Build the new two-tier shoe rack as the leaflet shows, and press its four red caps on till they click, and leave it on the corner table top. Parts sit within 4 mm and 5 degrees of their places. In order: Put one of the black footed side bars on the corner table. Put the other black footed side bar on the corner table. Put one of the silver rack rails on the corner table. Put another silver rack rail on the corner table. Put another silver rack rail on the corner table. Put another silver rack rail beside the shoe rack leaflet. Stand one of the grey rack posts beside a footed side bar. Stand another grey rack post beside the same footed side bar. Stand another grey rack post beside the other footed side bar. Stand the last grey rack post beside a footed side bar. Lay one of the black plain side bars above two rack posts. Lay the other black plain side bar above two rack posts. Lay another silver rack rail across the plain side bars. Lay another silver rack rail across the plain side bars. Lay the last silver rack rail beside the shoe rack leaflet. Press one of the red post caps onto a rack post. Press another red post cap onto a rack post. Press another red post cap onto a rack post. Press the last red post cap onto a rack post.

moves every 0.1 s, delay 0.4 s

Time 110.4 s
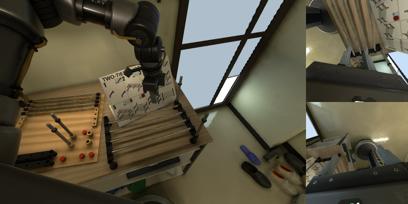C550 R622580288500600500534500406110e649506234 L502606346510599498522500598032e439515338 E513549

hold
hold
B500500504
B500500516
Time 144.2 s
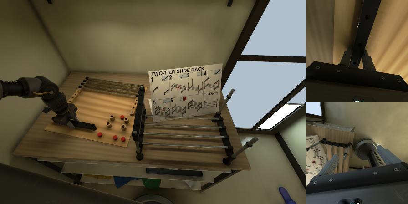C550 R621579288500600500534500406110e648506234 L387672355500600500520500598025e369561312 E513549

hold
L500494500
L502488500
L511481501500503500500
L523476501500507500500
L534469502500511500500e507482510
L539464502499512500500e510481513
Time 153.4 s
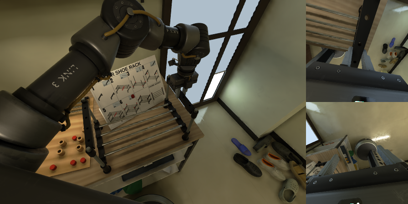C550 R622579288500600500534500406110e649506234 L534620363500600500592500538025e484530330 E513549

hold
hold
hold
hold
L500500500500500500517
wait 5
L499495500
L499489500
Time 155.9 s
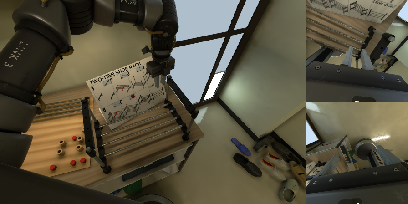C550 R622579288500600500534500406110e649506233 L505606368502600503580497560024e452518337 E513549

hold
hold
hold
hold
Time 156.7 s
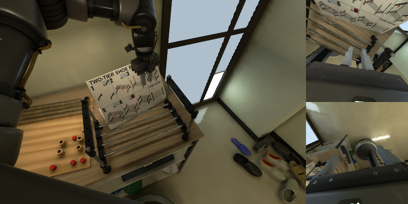C550 R621580288500600500534500406110e648506234 L494604370502600504576496564024e441516338 E513549

R497499502 L497501501 B500500551
B500500548
B500500534
B500500515
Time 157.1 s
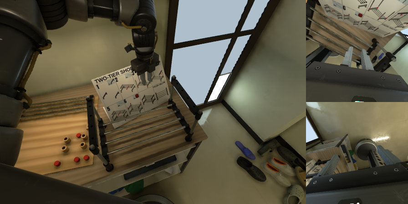C550 R621580288499600500534500406110e648507234 L494604370501600504576497565024e441516338 E513549

R504501497 L504498498
hold
hold
hold
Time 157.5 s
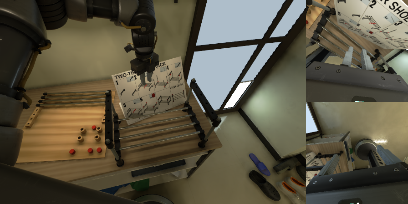C550 R622579288500600500534500406110e650506233 L494604370502600504576496565024e442516337 E513549

L497501501
R498499500
hold
hold
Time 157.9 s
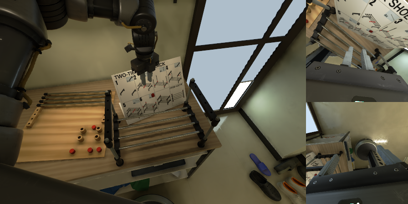C550 R621580288500600500534500406110e648506234 L494604370501600504576496565024e441516338 E513549

hold
hold
L490501502
L479503503
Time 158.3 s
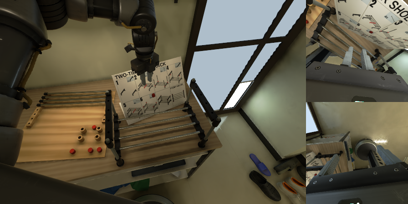C550 R622580288500600500534500406110e649506234 L494604370502600504576496565024e441516338 E513549

L464505504
L453506506
L446507507
L445508507
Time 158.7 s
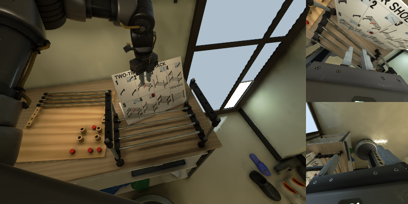C550 R622580288500600500534500406110e649506234 L491604370502600504576496565024e440516338 E513549

L444509506e458503492
L445510505e460503490
L445512504e462506490
L446516504500499500500e462512490
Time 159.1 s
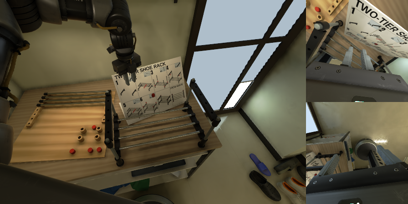C550 R622579288500600500534500406110e649506234 L469608373502600504576496565024e420518337 E513549

L448521505501493500500e461523491
L450526506502486499500
L451529508502483499500
L452530508502482499500
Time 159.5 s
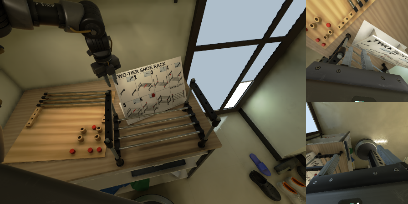C550 R622580288500600500534500406110e649506234 L446613375502600504576496565024e403521332 E513549

L454530508502482499500
L454531508502482499500e477528490
L454531509502483499500
L454531510502483499500
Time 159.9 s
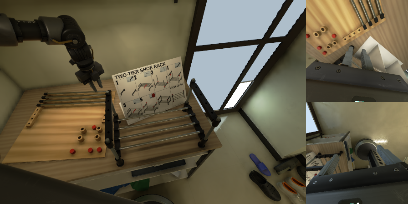C550 R622580288500600500534500406110e649507233 L428623378502600506562494578024e393530329 E513549

L454531511503482499500
L454531511503482499500
L454532511503482499500
L455532511502482499500
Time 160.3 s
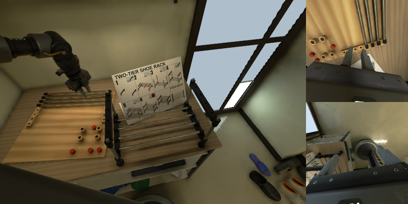C550 R622580288500600500534500406110e649507234 L408636381502600509540491591024e383541325 E513549

L456532511502483499500
L460530511502484499500
L471524509502489500500
L483517506502495500500
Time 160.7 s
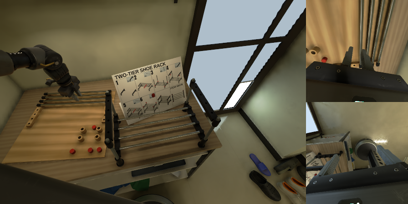C550 R622580288500600500534500406110e649507234 L386652387501599513511487599024e380553324 E513549

L493509503
hold
L502499501500500500500
hold
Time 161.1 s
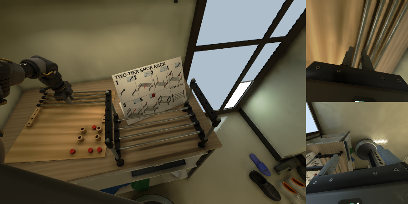C550 R622580288500600500534500406110e649507233 L373662390500599515495485599024e383563325 E513549

hold
L500509501
L500517503
L500519503
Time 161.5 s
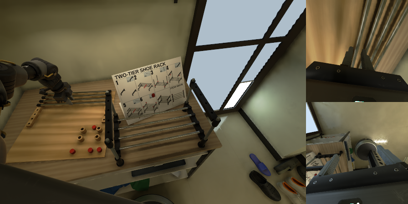C550 R622580288500600500534500406110e649507234 L373663390500599515495485599024e384564326 E513549

L501515503
L500508501
hold
hold
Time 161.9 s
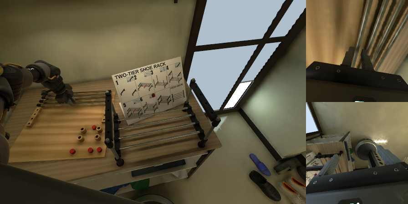C550 R622580288500600500534500406110e649507234 L373668391500599515495485599024e388569327 E513549

L500500500500499500476
hold
hold
hold
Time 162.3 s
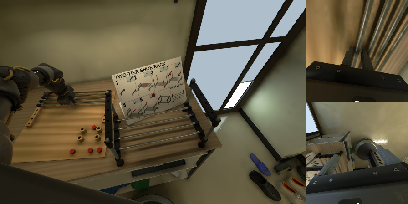C550 R622580288500600500534500406110e649507234 L373670391499599515495485599024e389571328 E513549

hold
hold
hold
hold
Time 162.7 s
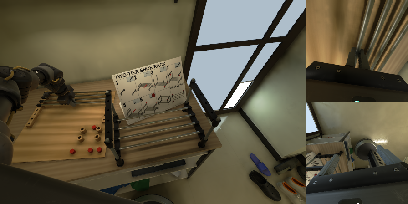C550 R622580288500600500534500406110e649507234 L373670392499599515494485599010e389571328 E513549

L500491500
L500480499
L502466495e479468492
L507456489e472460486
L512451482e469459480
L516451477
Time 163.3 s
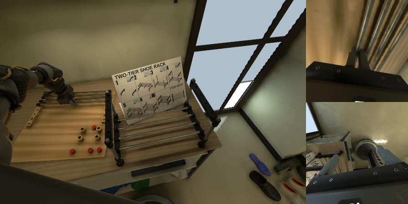C550 R622580288500600500534500406110e649506233 L373667391499599515494485599010e387567327 E513549

L520452475
L522455474
L525456475
L528457476499499500500
